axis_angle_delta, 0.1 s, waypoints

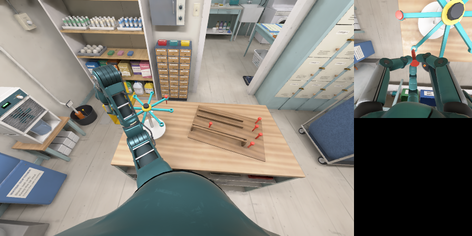R 486 325 1129, 12 9 -99, -52 -85 -14, 14, tips 0 -10 150, 15 8 152, -16 9 152. Base. Head 3 52. Camera 105 6 1561, 62 4 -79, 6 -100 0

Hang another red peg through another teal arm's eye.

position: 0.0 0.6 -2.0; rotation: -0.62 0.79 0.00 7.9; gripper: 1.6; thumb: 0.0 1.9 -1.2; index: -3.4 -1.6 -2.6; middle: 3.4 -1.6 -2.6
base: 0.0 0.0 0.0
head: -0.9 -0.1
